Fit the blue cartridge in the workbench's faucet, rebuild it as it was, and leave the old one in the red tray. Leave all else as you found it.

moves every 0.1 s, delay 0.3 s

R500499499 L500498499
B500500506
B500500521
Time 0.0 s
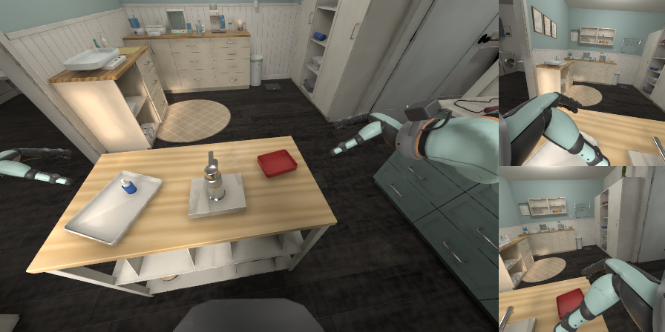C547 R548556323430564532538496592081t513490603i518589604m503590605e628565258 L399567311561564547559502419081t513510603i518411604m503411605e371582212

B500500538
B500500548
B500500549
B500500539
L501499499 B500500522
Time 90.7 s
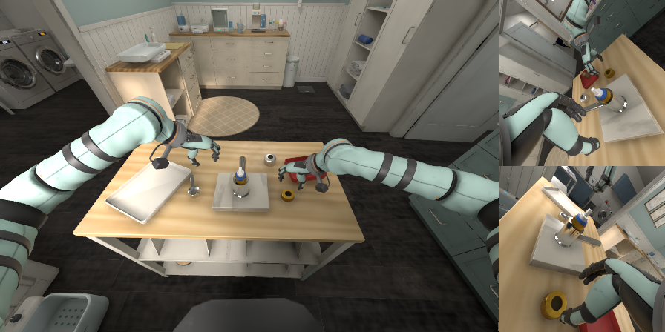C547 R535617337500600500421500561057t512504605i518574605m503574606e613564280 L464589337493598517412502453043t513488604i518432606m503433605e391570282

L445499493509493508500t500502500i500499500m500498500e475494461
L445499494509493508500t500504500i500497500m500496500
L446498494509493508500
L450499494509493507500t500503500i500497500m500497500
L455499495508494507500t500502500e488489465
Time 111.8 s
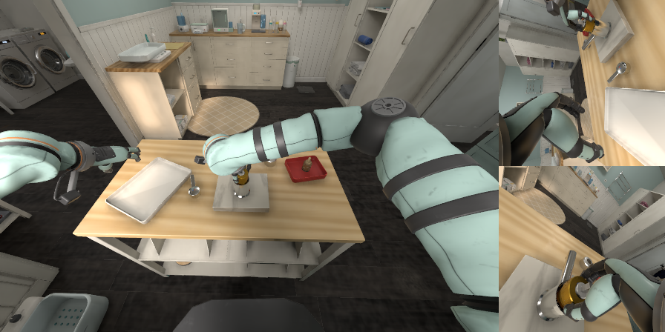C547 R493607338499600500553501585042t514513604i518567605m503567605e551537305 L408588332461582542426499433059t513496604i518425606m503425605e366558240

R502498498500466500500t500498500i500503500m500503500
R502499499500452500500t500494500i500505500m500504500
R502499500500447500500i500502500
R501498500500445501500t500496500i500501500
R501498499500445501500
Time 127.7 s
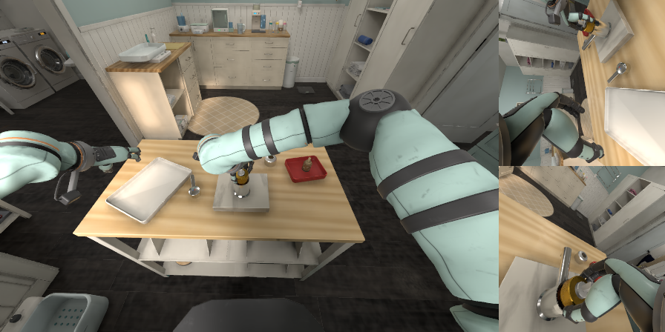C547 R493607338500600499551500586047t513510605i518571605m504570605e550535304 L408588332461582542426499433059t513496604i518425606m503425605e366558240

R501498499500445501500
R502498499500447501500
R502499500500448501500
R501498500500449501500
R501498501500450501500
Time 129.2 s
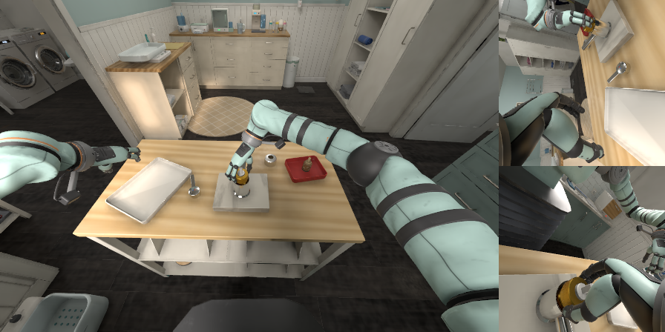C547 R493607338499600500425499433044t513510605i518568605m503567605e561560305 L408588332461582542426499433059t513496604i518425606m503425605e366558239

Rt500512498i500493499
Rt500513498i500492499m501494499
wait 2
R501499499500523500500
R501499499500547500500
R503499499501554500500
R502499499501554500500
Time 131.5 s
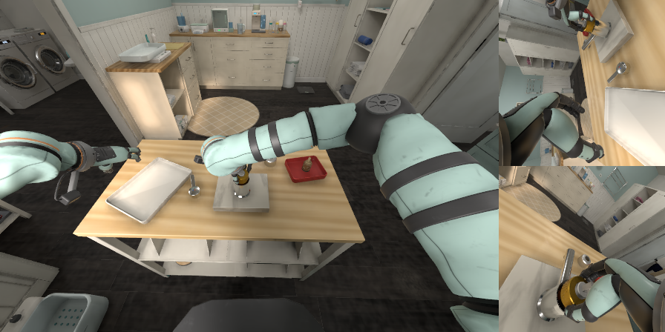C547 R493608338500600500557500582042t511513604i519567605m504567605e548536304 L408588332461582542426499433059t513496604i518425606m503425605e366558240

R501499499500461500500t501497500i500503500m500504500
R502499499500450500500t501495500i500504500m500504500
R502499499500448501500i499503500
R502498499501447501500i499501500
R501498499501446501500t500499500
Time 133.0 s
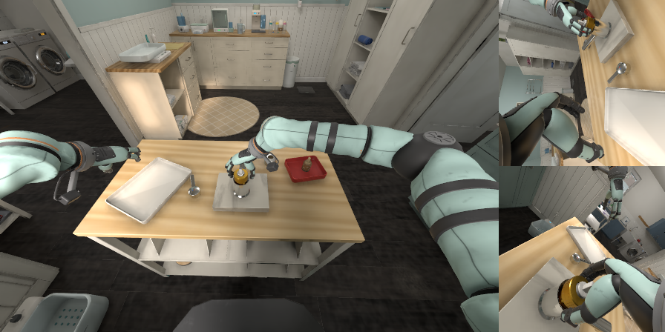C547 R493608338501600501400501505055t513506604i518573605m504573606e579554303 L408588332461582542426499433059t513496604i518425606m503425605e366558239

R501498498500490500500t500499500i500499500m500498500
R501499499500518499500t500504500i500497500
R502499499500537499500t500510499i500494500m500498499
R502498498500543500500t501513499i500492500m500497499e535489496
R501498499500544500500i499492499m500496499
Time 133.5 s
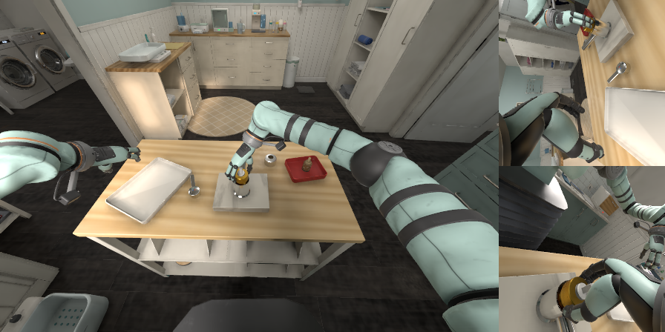C547 R493607338499600500419499441045t513510605i517569605m503567606e564560304 L408588332461582542426499433059t513496604i518425606m503425605e366558239

R501499499500544500500t503512499i499490499m500493499
R501499499500544501500t506512499
R501498499500543501500
R501498498500540501500t508512499m500494499
R501498498500535501500
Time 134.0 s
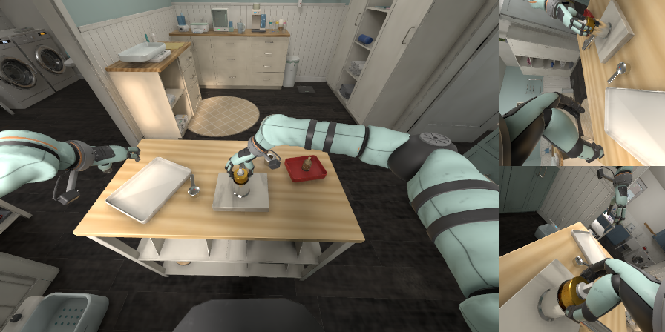C547 R492607338501600500401501514042t510513604i519567606m503567605e579552303 L408588332461582542426499433059t513496604i518425606m503425605e366557239

R502498500501525500500
R502498500501512500500
hold
R503498500500502500500
hold
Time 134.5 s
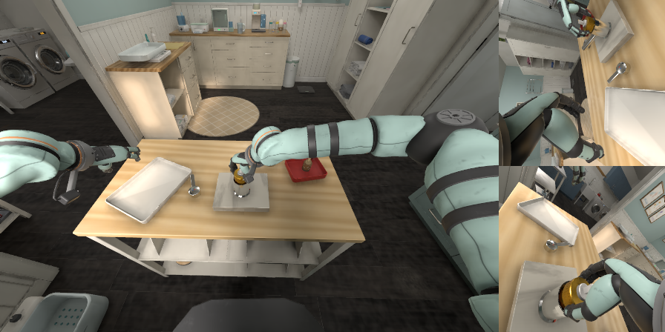C547 R492607338500600500429500570041t512513605i519566606m503567606e579542303 L408588332461582542426499433059t513496604i518425606m503425605e366557239

hold
R503499499501503500500t504515497i498490498m500493498
R503499500501505500500t505523495i498485497m500490498
R503498500500508500500t505524494i498484496m500489497
R503498500500512500500t505524494
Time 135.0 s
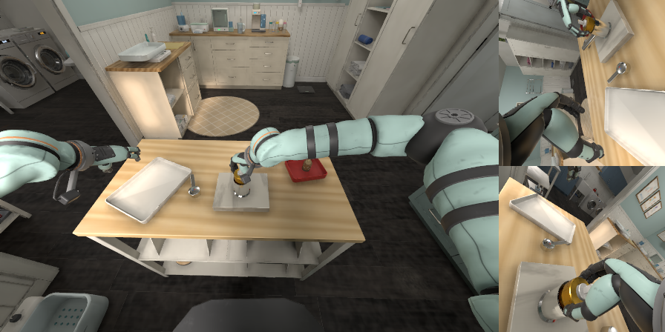C547 R492607338500600500433500574041t513513605i519566606m503567606e578542303 L408588332461582542426499433059t513496604i518425606m503425605e366557239

R503498500500515500500
R503498500500515499500t506524494
R503498500500510499500
R503498500501505500500
hold
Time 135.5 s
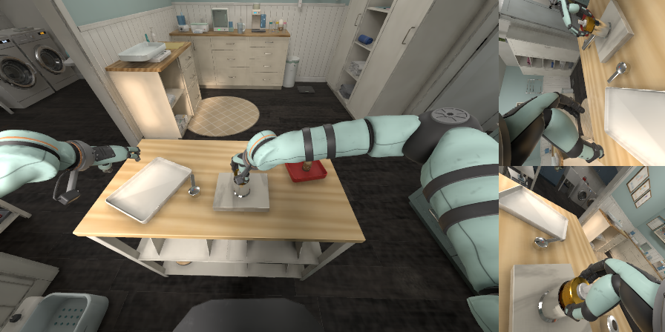C547 R493607337499600500446500584040t511514604i519566605m503567605e577542303 L408588332461582542426499433059t513496604i518425606m503425605e366557239

Rt509524494i497483497
R501498499500500500500
hold
R502498499t510524494
hold
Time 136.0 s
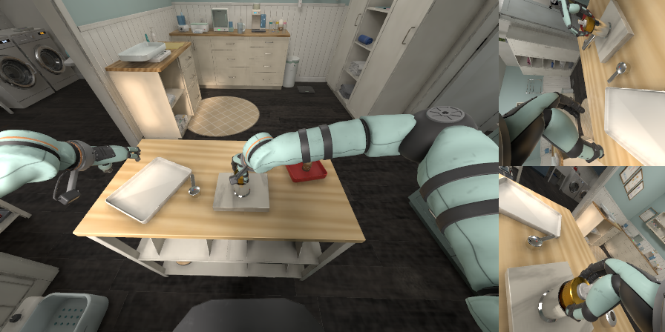C547 R493607337500600501452499588040t510514604i519566605m503567605e575541304 L408588332461582542426499433059t513496604i518425606m503425605e366557240

R501498499500500500500
hold
hold
Rt510524494
R501498499500500500500
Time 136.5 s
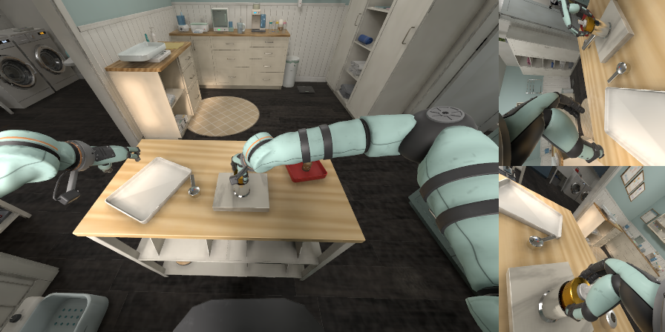C547 R492607337500600500450499587040t511514604i519566605m503567605e575542303 L408588332461582542426499433059t513496604i518425606m503425605e366557239

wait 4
Rt506514498i498491499m501494499
Rt500501500i500499500m500499500
Rt500499500i500501500m500501500
Rt500499500i500502500m500501500
Rt501499500i500502500m500502500
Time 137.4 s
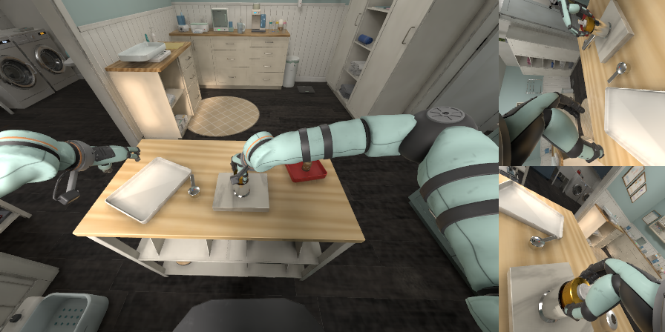C547 R492607337500600500449500586040t512513605i518566606m503567605e575542303 L408588332461582542426499433059t513496604i518425606m503425605e366557239

Rt501498500i500502500m500502500
Rt501492500i499506500m500507500
Rt500494500m501505500
Ri499503500m501502500
hold
hold
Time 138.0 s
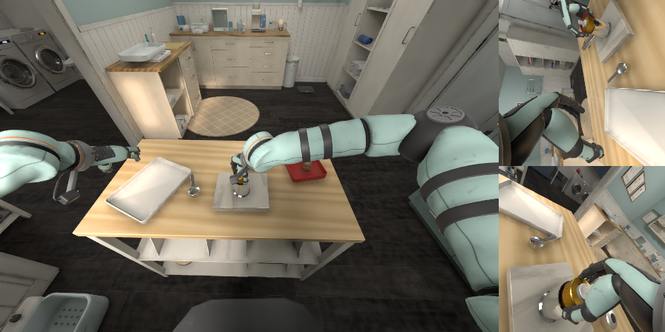C547 R492607337500600500450500587053t513507605i518572606m503573606e575542304 L408588332461582542426499433059t513496604i518425606m503425605e366557239

hold
R502489499500504500500t500497500i500503500m500502500
R503479500
R503471499
R503468500500500499500m500502500
R507476506502496497500
R513486514503491495500t500498500i500501500m500502500
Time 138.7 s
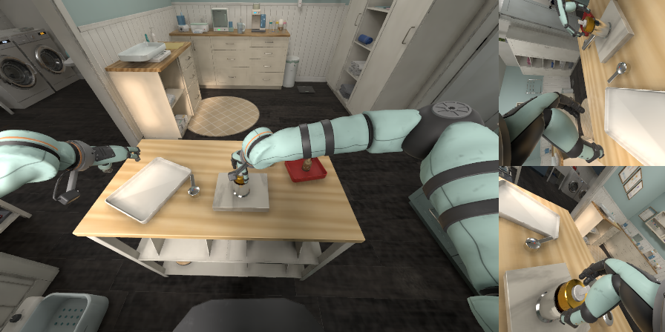C547 R492604338500600500453500588058t512504605i518575606m503575606e575539303 L408588332461582542426499433059t513496604i518425606m503425605e366557239

R521492522505485493500
R528495529508480492500t500498500i500502500m500502500
R533498535511477491500
R536503538512475491500t500498500i500503500m500502500
R537510538514474490500
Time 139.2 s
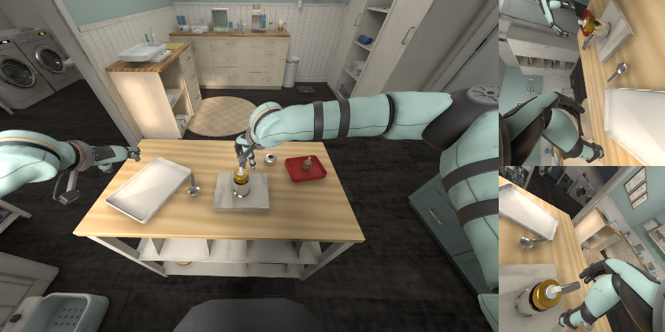C547 R497593343505600504445500583063t512501605i518577606m503577606e579533301 L408588332461582542426499433059t513496604i518425606m503425605e366557240

R534517535515472491500m500502500
R528527527515472492500
R521535518515475494500
R514537510514479496500e506530497
R508535504512482497500
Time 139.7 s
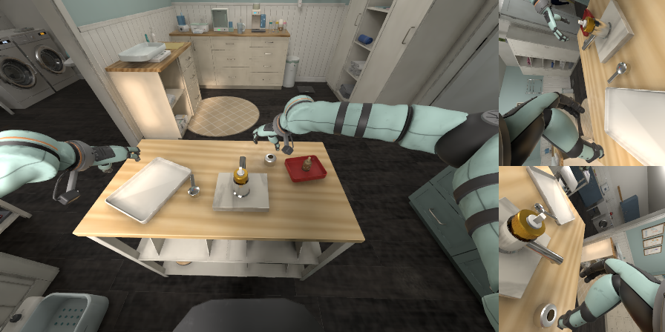C547 R517597366514593533410498544069t512499605i518580606m503580606e590542299 L408588332461582542426499433059t513496604i518425606m503425605e366557239

R504526501509487498500
R502516500506491499500
R502508499
R501501499501499499500
hold
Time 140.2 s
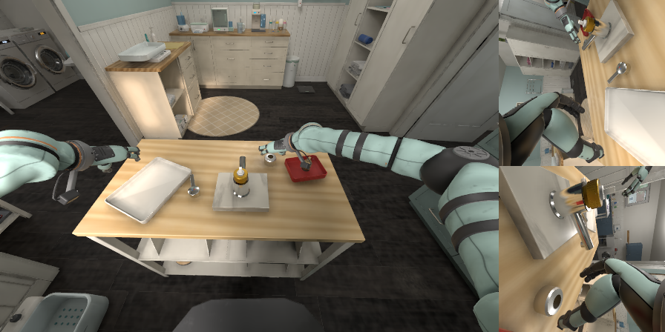C547 R523615372503582557400499507070t512498605i518580606m503581606e593558296 L408587332461582542426499433059t513496604i518425606m503425605e365557239

hold
hold
hold
R501509505
R500519511
R500522513
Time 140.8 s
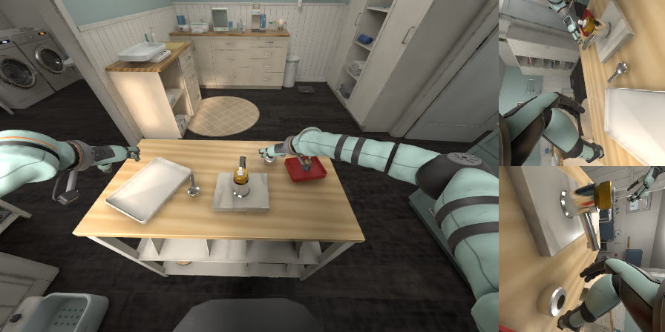C547 R523618373502581559400500503070t512498605i518580606m503581606e593560296 L408588332461582542426499433059t513496604i518425606m503425605e366557239

R501521513t500502500i500499500m500498500
R501520511t500507500i500493500m500492500
R501517509t500511500i500490500m500489500
R501509505t500510500i500490500m500489500
Rt500510500i500490500m500488500
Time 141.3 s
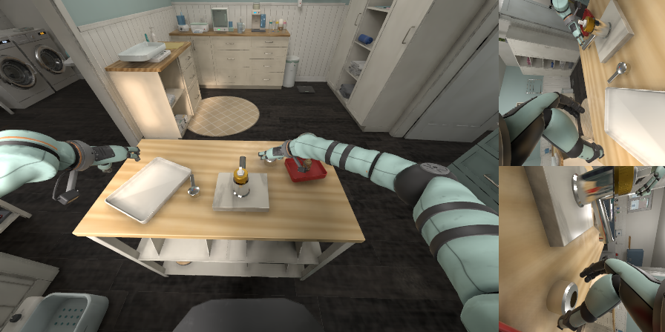C547 R523626378502581559400500503069t512498605i518580606m503581606e587569297 L408588332461582542426499433059t513496604i518425606m503425605e366557239

Rt500498500m500499500
Rt501507500i500498500m500499499
Rt501517498i499494499m500497498
Rt502525496i499491498m500494498
Rt501522497i499489499
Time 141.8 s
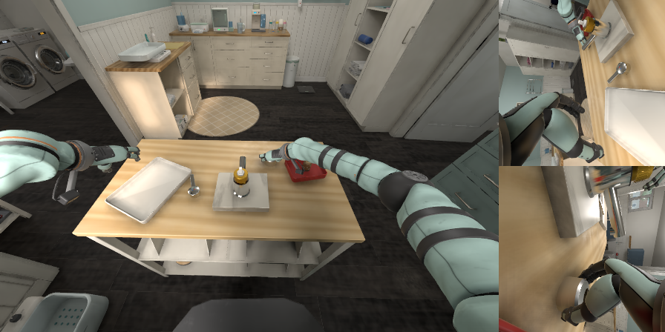C547 R523632381502581559400500503050t512506605i518569606m503569606e582574297 L408588332461582542426499433059t513496604i518425606m503425605e366557239

Rt501522496i500484498m501489498
hold
hold
R501491499t502530493i499480496m500487497
R501483498t502533492i499479496m500486497
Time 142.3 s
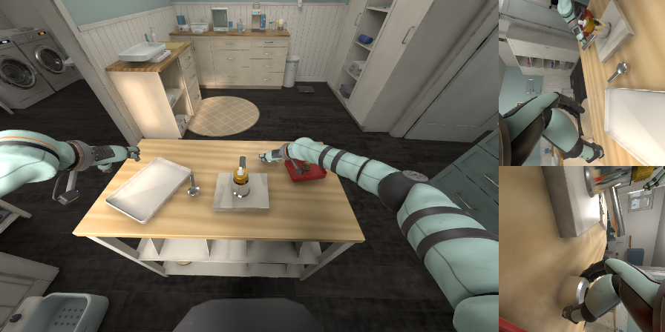C547 R523632381502581559400500503048t513510605i518570605m503570605e582574297 L408588332461582542426499433059t513496604i518425606m503425605e366557239

R499472496500498500500
R498461494500496500500t502533491e509477503
R496451491500495501500e511472502
R494444489500494501500e510471501
R489444482499492500500e509471500
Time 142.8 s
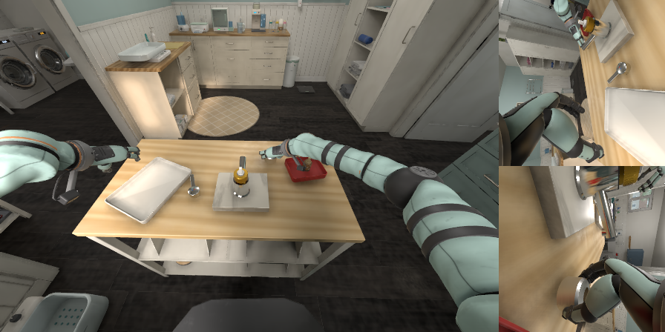C547 R523626381502581559400501502047t512509605i518568605m503569605e585570298 L408588332461582542426499433059t513496604i518425606m503425605e366557239

R484449474499492500500e509473499
R478461465500492500500e508477498
R472473457500492500500e505480498
R468485453499492500500e503484498
R467493451499493500500
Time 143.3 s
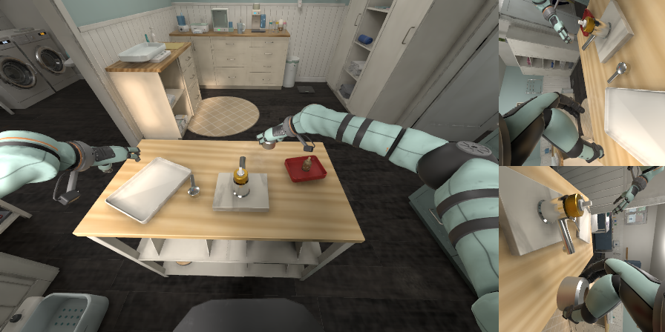C547 R517598373494581559400500490046t512510604i518569605m503569605e592553298 L408588332461582542426499433059t513496604i518425606m503425605e366557239

R468498451499493501500
R470499454499493501500
R477498464500495500500
R485499475500497500500
R492499486
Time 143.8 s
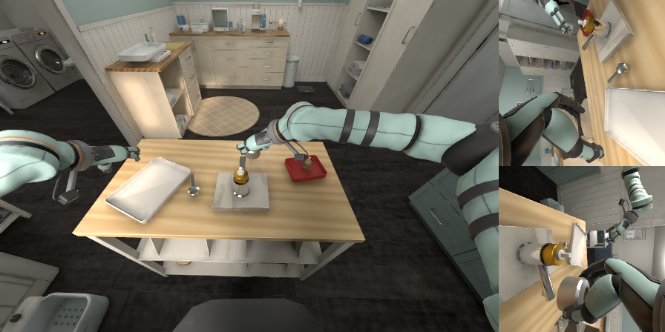C547 R502591351488580558402501478046t512510604i518569605m503569605e593544297 L408587332461582542426499433059t513496604i518425606m503425605e366557239

hold
hold
hold
hold
hold
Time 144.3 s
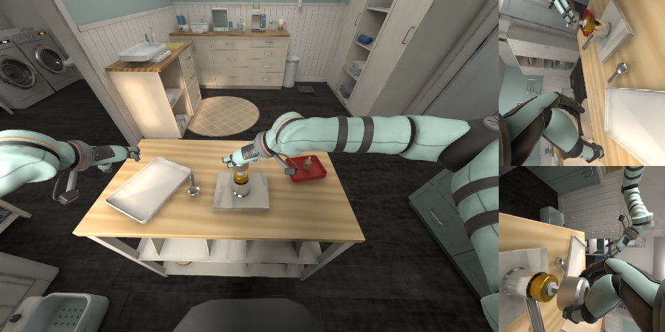C547 R493591337484580557404500472046t512510604i518569605m503569605e590543298 L408588332461582542426499433059t513496604i518425606m503425605e366557239

hold
R502507498498500501500t503535490i498478495m501486497
R503516497497500501500i498477495
R502520498
R501520498
R501520498
R501518499
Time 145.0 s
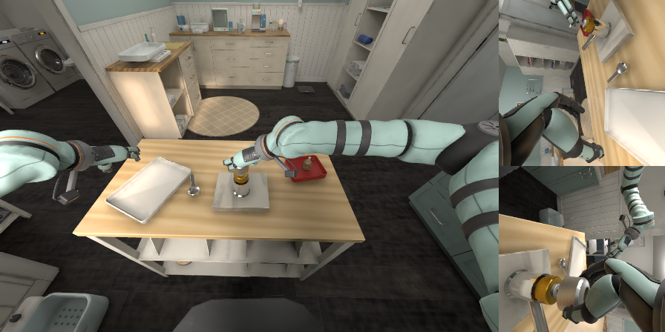C547 R493595337483582555404499472046t512510604i517569605m503569605e591545298 L408588332461582542426499433059t513496604i518425606m503425605e366557239

R501514499
R501510498
R501508498
R502508498
R502509499
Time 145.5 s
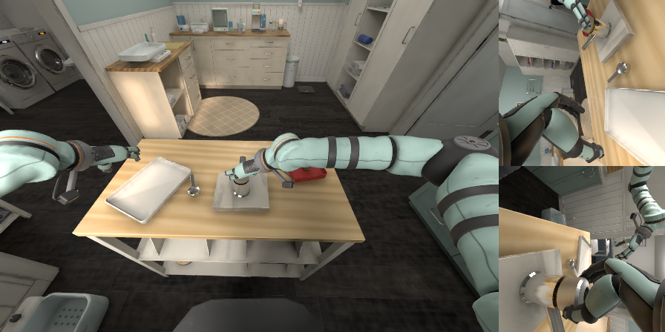C547 R493606337483582555404499472046t512510604i517569605m503569605e590553299 L408588332461582542426499433059t513496604i518425606m503425605e366557239

R502510500
R502510500
hold
hold
R501504500
